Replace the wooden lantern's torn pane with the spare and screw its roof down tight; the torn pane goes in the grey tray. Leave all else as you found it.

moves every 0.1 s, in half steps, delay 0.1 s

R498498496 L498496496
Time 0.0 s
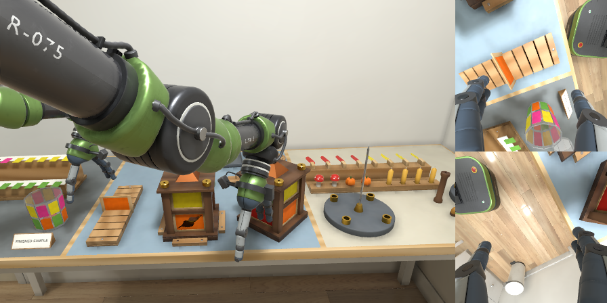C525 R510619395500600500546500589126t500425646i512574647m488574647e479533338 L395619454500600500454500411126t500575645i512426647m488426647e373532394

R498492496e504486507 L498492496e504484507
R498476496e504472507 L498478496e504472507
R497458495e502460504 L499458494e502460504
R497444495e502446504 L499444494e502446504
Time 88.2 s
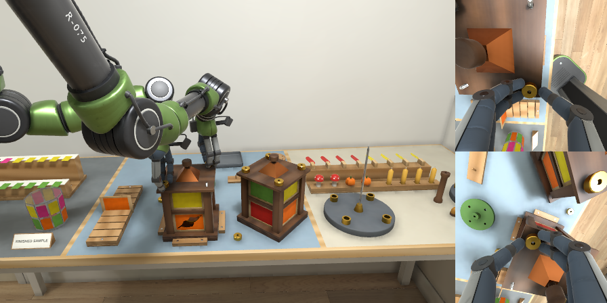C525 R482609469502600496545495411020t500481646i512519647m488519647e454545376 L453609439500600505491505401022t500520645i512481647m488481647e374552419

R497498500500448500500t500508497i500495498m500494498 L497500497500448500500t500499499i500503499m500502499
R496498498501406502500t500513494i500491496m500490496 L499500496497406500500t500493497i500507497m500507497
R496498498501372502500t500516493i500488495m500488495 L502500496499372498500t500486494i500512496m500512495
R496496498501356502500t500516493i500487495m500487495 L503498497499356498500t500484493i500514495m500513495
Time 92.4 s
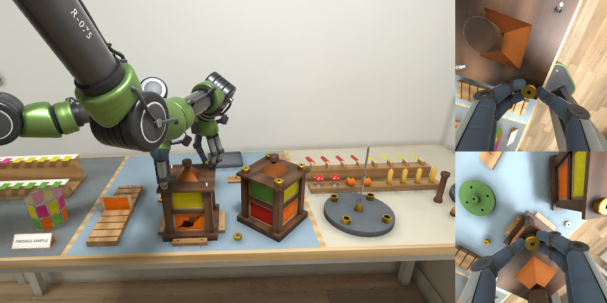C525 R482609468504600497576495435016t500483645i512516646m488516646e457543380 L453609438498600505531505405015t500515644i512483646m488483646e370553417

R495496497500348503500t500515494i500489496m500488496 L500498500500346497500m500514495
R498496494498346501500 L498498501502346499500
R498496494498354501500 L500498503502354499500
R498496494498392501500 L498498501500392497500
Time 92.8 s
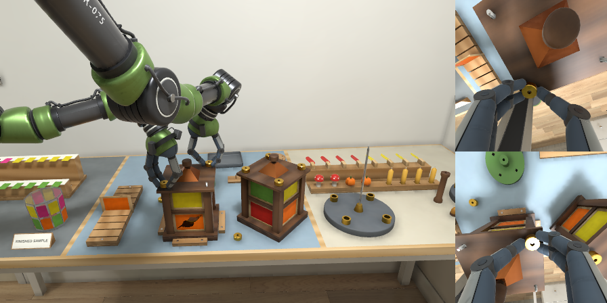C525 R481609468506600502598494521015t500483644i512516646m488516646e462533394 L453609439494600502594507468015t500516645i512484646m488484646e359554412

L500498500
hold
L499498498502490499500
hold
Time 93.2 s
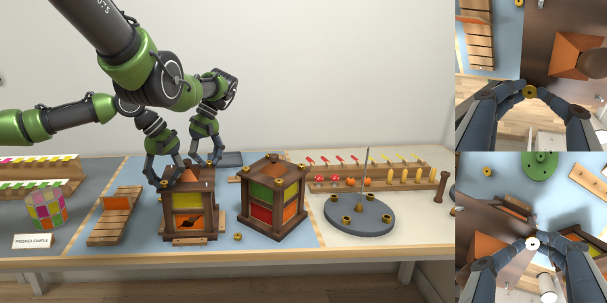C525 R481609468504600503584495554015t500484644i512516646m488516646e462530398 L453609439495600499600505502015t500516645i512484646m488484646e357554411

R497496497500498500500
Rt500511495i500491496m500489496
Rt500508497i500493497m500492497
Rt500507498i500494498m500493498 Lt500487495i500509496m500510496
R499496496500502500500t500503499i500498499m500497499 L499498498500502500500t500496499i500503499m500504499
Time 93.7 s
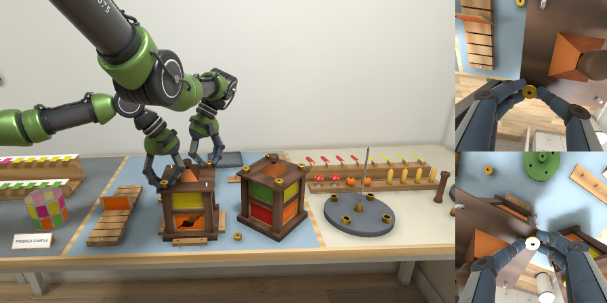C525 R481609468504600503583495555016t500483644i512517646m488516646e462530398 L453609439495600500600505504015t500516645i512484646m488484646e357554411

R499496496500512500500t500499500i500501500m500501500 L499496498500512500500t500501500i500499500m500499500
R497494497500552500500t500498500i500502500m500502500 L500496497500550500500t500502500i500498500m500498500
R496494498500596500500t500497500i500503500m500503500 L500494497500594497500t500503500i500497500m500497500
R496496498501630502500i500502500 L500494494500628497500t500503500i500497500m500497500
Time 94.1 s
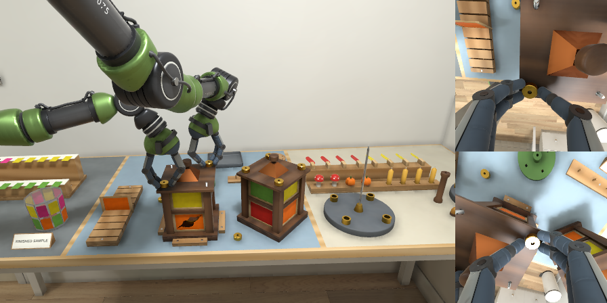C525 R481608468505600502593494536021t500481644i512519646m488519647e462532395 L453608439494600501598506483021t500519645i512482646m488481647e358554411

R497496500501646502500t500499500 L501496492497646497500
R498496501501652502500t500498500i500501500m500502500 L502496493497654497500
R497498503501654502500t500498501i500502501m500502500 L500498494497656497500t500501500i500499500m500498500
R498500501501654502500t500498501 L497498497499656498500t500501500i500499500
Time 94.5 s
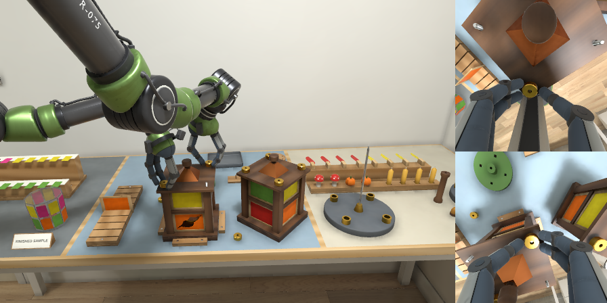C525 R482608468506600498594494467024t500479645i512520646m488521646e460539387 L453608439496600504565506424025t500521645i512479646m488479647e363554414

R498500501501646502500t500498501 L495500497500648500500t500501500i500499500
R498500501503608500500 L495500497498608501500t500501500i500499500
R498498501503562500500 L496500495498562501500i500499500
L497498497t500501500
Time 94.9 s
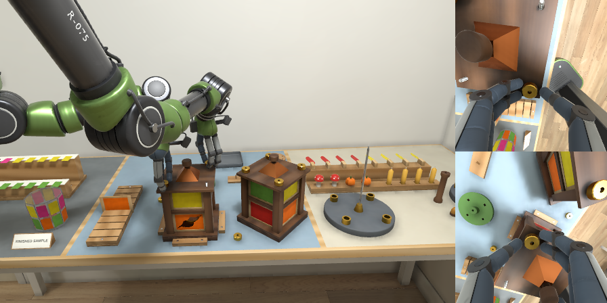C525 R482608469503600495549494413027t500477646i512522647m488522647e455545377 L453608439500600505498505400027t500523645i512478646m488478647e373552418

hold
hold
hold
Rt500504500i500495500m500496500 Lt500497500i500504500m500505500
R499500498500498500500t500505500i500494500m500495500 L499500498500498500500t500496500i500505500
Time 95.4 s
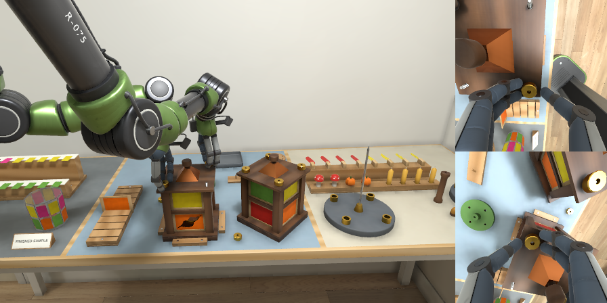C525 R482608469502600495543495410028t500477646i512522647m488522647e454546376 L453608438500600505491505401028t500523645i512478647m488478647e374552419

R499500498500496500500t500505500i500494500m500495500 L499500498500496500500t500496500i500505500m500505500
R499500498500494500500t500502500i500499500m500498500 L499500498500494500500t500496500i500505500m500505500
R499500498500486500500t500505498i500496498m500497499 L499500498500486500500t500496501i500500499m500501500
R497500500500448500500t500509496i500492497m500493497 L497500497500448500500t500497499i500503499m500504499
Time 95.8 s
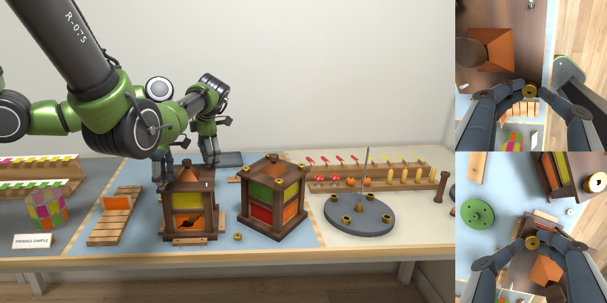C525 R482608469503600496545495411019t500481646i512517647m488518647e454545376 L453608439500600505492505400020t500519645i512482647m488482647e374552419

R496498498501406502500t500512495i500489496m500490497 L499500496500406500500t500491496i500508497m500509496
R496496498501372502500m500491497 L500500497499372498500t500485492i500514495m500515494
R495496497501356504500t500513495i500489496m500490497 L503498497499356498500
R495496497500350503500t500514494i500488496m500489496 L502498499499348498500t500485494i500514495m500515495
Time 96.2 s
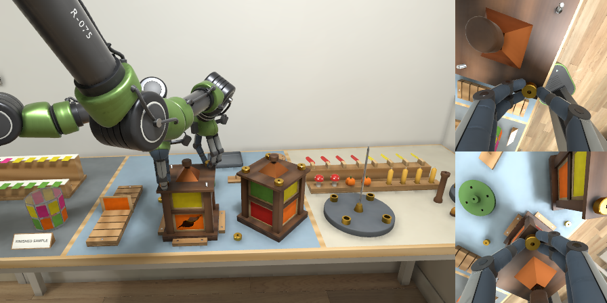C525 R482609469504600496576494435016t500483645i512516646m488516646e457543380 L453609439498600505531506405016t500516644i512483646m488484646e369553417

R496496495500348503500t500516493i500487495m500487495 L502498499500346497500m500514495
R498496494498346501500 L501498502500346497500
R499496493498354501500 L501498502502354499500m500513495
R499496493498392501500 L501498502500394497500
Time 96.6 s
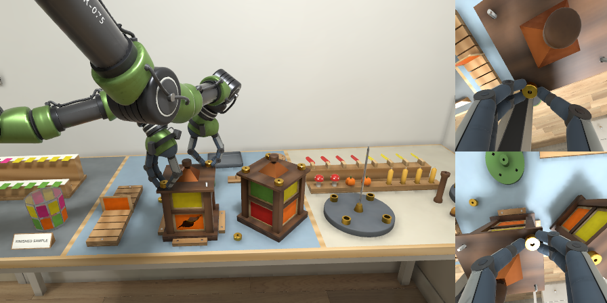C525 R481609468506600501599494511015t500483644i512515646m488516646e462535392 L453609439494600502591506458015t500517644i512484646m488485646e360554412

L500498500502438496500
hold
L502498499502490499500
hold
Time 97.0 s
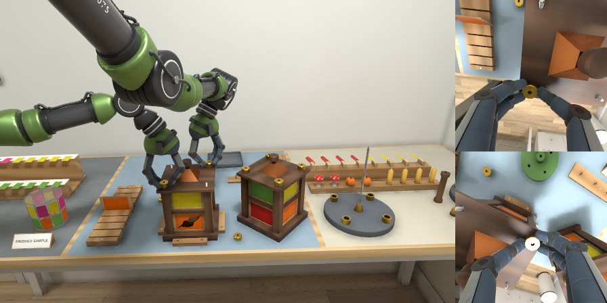C525 R481609468504600503584495554015t500484644i512515646m488516646e462530398 L453609439495600500600505503015t500517644i512485646m488485646e356554411

R497496497500498500500
hold
hold
R499496496500502500500t500512496i500490497m500490497 L499498498500502500500t500488495i500509497m500510496
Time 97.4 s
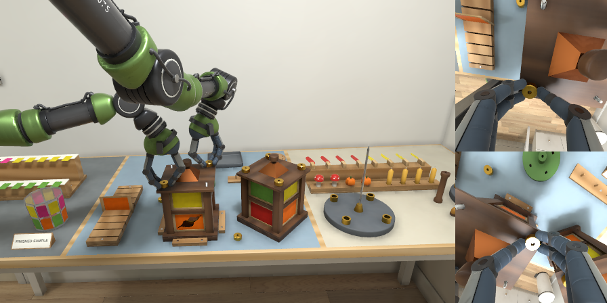C525 R481609468504600503583495555015t500484644i512515646m488516646e462530398 L453609439495600500600505504015t500516644i512484646m488484646e357554411

R499496496500512500500t500504499i500497499m500497499 L499496498502512499500t500496499i500503499m500504499
R497494497500552500500t500499500i500501500m500501500 L500496497500552500500t500501500i500499500m500499500
R496494498500596500500t500498500i500502500m500502500 L500494497499594498500t500502500i500498500m500498500
R496494498500630503500t500497500i500503500m500503500 L502496496499630498500t500503500i500497500m500497500
